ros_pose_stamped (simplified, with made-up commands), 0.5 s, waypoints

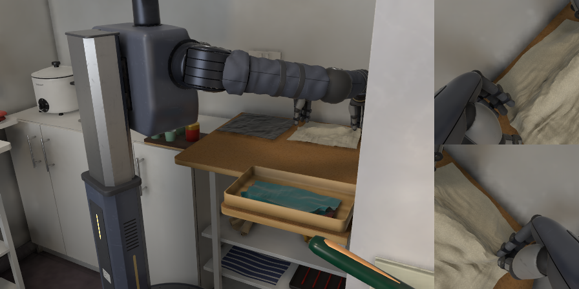R 731 -242 910, 3 -2 -100, 87 49 1, 0, tips 14 41 124, 21 52 126, 4 52 126, -13 47 121, -28 49 109. L 671 -58 907, 2 -3 -100, -99 -10 -2, 38, tips 11 -7 124, 21 -64 128, 4 -57 126, -12 -57 122, -28 -60 109. Base. Camera -556 -983 1421, 60 71 -37, 75 -66 -3
right_pose: {position: {x: 0.7314, y: -0.2416, z: 0.9095}, orientation: {x: 0.506, y: 0.863, z: -0.003, w: 0.019}}
right_gripper: {position: 0.0000}
right_thumb: {thumb_x: 0.0139, thumb_y: 0.0413, thumb_z: 0.1243}
right_index: {index_x: 0.0209, index_y: 0.0524, index_z: 0.1262}
right_middle: {middle_x: 0.0042, middle_y: 0.0521, middle_z: 0.1256}
right_ring: {ring_x: -0.0129, ring_y: 0.0469, ring_z: 0.1212}
right_little: {little_x: -0.0277, little_y: 0.0492, little_z: 0.1093}
left_pose: {position: {x: 0.6710, y: -0.0582, z: 0.9072}, orientation: {x: 0.743, y: -0.670, z: 0.015, w: 0.004}}
left_gripper: {position: 0.0383}
left_thumb: {thumb_x: 0.0108, thumb_y: -0.0073, thumb_z: 0.1241}
left_index: {index_x: 0.0214, index_y: -0.0642, index_z: 0.1284}
left_middle: {middle_x: 0.0040, middle_y: -0.0570, middle_z: 0.1256}
left_ring: {ring_x: -0.0122, ring_y: -0.0574, ring_z: 0.1216}
left_little: {little_x: -0.0279, little_y: -0.0595, little_z: 0.1094}
base: {forward: 0.0000, left: 0.0000, turn_left: 0.000}

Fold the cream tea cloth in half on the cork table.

right_pose: {position: {x: 0.7315, y: -0.2417, z: 0.9094}, orientation: {x: 0.506, y: 0.862, z: -0.003, w: 0.018}}
right_thumb: {thumb_x: 0.0171, thumb_y: 0.0591, thumb_z: 0.1176}
right_index: {index_x: 0.0197, index_y: 0.0393, index_z: 0.1212}
right_middle: {middle_x: 0.0046, middle_y: 0.0465, middle_z: 0.1230}
right_ring: {ring_x: -0.0129, ring_y: 0.0468, ring_z: 0.1212}
right_little: {little_x: -0.0277, little_y: 0.0491, little_z: 0.1093}
left_pose: {position: {x: 0.6796, y: -0.0577, z: 0.8837}, orientation: {x: 0.740, y: -0.673, z: 0.020, w: 0.003}}
left_gripper: {position: 0.0364}
left_thumb: {thumb_x: 0.0106, thumb_y: -0.0073, thumb_z: 0.1241}
left_index: {index_x: 0.0214, index_y: -0.0584, index_z: 0.1267}
left_middle: {middle_x: 0.0040, middle_y: -0.0572, middle_z: 0.1257}
left_ring: {ring_x: -0.0121, ring_y: -0.0575, ring_z: 0.1216}
left_little: {little_x: -0.0278, little_y: -0.0596, little_z: 0.1094}
